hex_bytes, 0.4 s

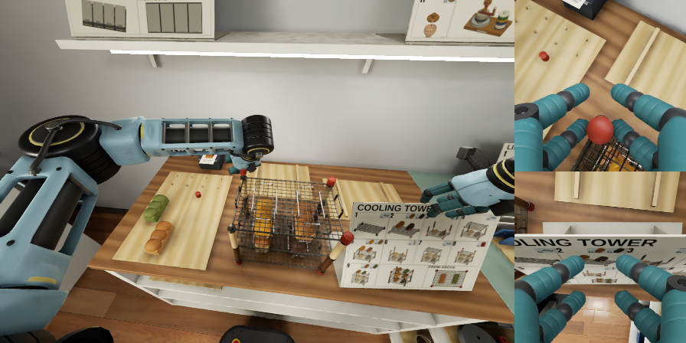R 446 356 243, 1 97 24, 100 0 -1, 26, tips 18 -21 131, 19 21 131, -19 21 131, -19 -22 131. L -53 375 420, -23 82 52, 91 0 40, 17, tips 18 17 131, 19 -17 131, -19 -17 131, -19 17 131. Base. Head 6 44. Camera 1518, 0 70 72, 100 0 0

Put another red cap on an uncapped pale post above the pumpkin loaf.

800800800800800800C438008008008008008008008008008008008007E1803846800800800D90800800800800800800800800800800800800800800800800800
